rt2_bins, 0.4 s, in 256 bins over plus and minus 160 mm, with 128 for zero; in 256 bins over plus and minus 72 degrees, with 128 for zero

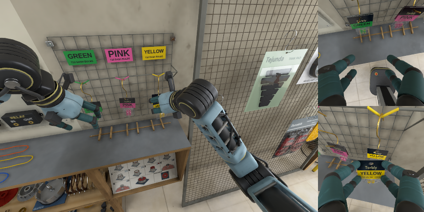R 528 -10 235, 74 32 -58, 40 -92 1, 44, tips 19 -30 130, 19 30 131, -19 30 131, -19 -30 131. L 422 241 240, 38 0 -93, 5 -100 2, 66, tips 19 41 131, 19 -41 131, -19 -41 131, -19 41 131. Base. Head 0 37. Camera 140 1 516, 80 0 -61, 0 -100 0

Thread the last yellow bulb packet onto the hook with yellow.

0 129 128 128 128 128 128 188 128 128 128 128 128 128 128 128 128 128 128 128 128 128 128 128 128 128 102 128 128 128 128 128 128 128 128 128 128 128 128 128 128 128 128 128
